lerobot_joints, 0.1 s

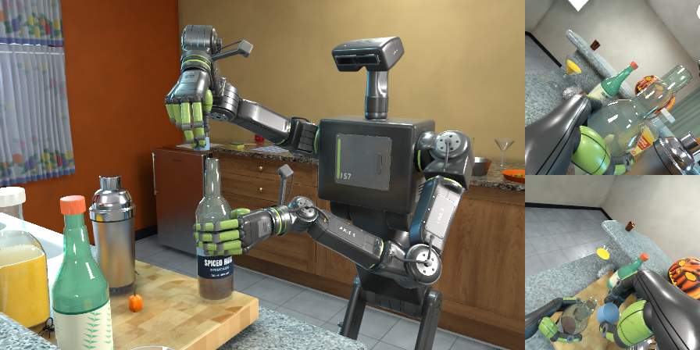R joints 114 21 -80 54 -85 81 -167, 615 -100 387, -3 9 -100, 90 43 1, 25, tips 14 25 125, 24 65 126, 6 65 126, -10 42 59, -21 41 53. L joints 42 3 -45 92 -20 -45 132, 627 -89 214, 57 -82 -6, -82 -57 -3, 52, tips 23 -12 123, 23 -81 124, 5 -77 127, -12 -81 122, -25 -93 108. Torso joints 466. Camera 1282 558 513, -78 -59 -21, -61 80 0
{"right_j1.pos": 114.3, "right_j2.pos": 21.1, "right_j3.pos": -79.8, "right_j4.pos": 54.0, "right_j5.pos": -84.5, "right_j6.pos": 80.5, "right_j7.pos": -167.1, "right_grip.pos": 26, "right_thumb_x.pos": 14.2, "right_thumb_y.pos": 25.1, "right_thumb_z.pos": 124.6, "right_index_x.pos": 23.6, "right_index_y.pos": 65.0, "right_index_z.pos": 125.8, "right_middle_x.pos": 6.3, "right_middle_y.pos": 65.1, "right_middle_z.pos": 126.1, "right_ring_x.pos": -9.7, "right_ring_y.pos": 42.1, "right_ring_z.pos": 58.6, "right_little_x.pos": -21.4, "right_little_y.pos": 41.2, "right_little_z.pos": 52.7, "left_j1.pos": 42.0, "left_j2.pos": 2.7, "left_j3.pos": -45.2, "left_j4.pos": 92.3, "left_j5.pos": -20.3, "left_j6.pos": -45.4, "left_j7.pos": 132.3, "left_grip.pos": 54, "left_thumb_x.pos": 22.8, "left_thumb_y.pos": -12.1, "left_thumb_z.pos": 123.3, "left_index_x.pos": 23.2, "left_index_y.pos": -81.4, "left_index_z.pos": 124.3, "left_middle_x.pos": 5.2, "left_middle_y.pos": -77.4, "left_middle_z.pos": 126.7, "left_ring_x.pos": -11.7, "left_ring_y.pos": -81.3, "left_ring_z.pos": 121.9, "left_little_x.pos": -25.3, "left_little_y.pos": -92.8, "left_little_z.pos": 107.7, "t1.pos": 466.0}

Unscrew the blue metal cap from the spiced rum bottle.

{"right_j1.pos": 113.0, "right_j2.pos": 28.2, "right_j3.pos": -79.9, "right_j4.pos": 59.3, "right_j5.pos": -85.3, "right_j6.pos": 80.3, "right_j7.pos": -166.9, "right_grip.pos": 10, "right_thumb_x.pos": 14.0, "right_thumb_y.pos": 32.8, "right_thumb_z.pos": 123.1, "right_index_x.pos": 23.0, "right_index_y.pos": 61.7, "right_index_z.pos": 125.0, "right_middle_x.pos": 5.8, "right_middle_y.pos": 60.5, "right_middle_z.pos": 124.6, "right_ring_x.pos": -9.7, "right_ring_y.pos": 42.4, "right_ring_z.pos": 58.1, "right_little_x.pos": -21.2, "right_little_y.pos": 41.2, "right_little_z.pos": 52.5, "left_j1.pos": 41.4, "left_j2.pos": 2.6, "left_j3.pos": -44.9, "left_j4.pos": 92.4, "left_j5.pos": -20.3, "left_j6.pos": -45.5, "left_j7.pos": 132.9, "left_grip.pos": 62, "left_thumb_x.pos": 21.4, "left_thumb_y.pos": -7.1, "left_thumb_z.pos": 123.8, "left_index_x.pos": 23.1, "left_index_y.pos": -88.9, "left_index_z.pos": 124.8, "left_middle_x.pos": 5.1, "left_middle_y.pos": -86.4, "left_middle_z.pos": 126.2, "left_ring_x.pos": -11.7, "left_ring_y.pos": -88.9, "left_ring_z.pos": 121.9, "left_little_x.pos": -25.2, "left_little_y.pos": -95.9, "left_little_z.pos": 106.3, "t1.pos": 466.0}
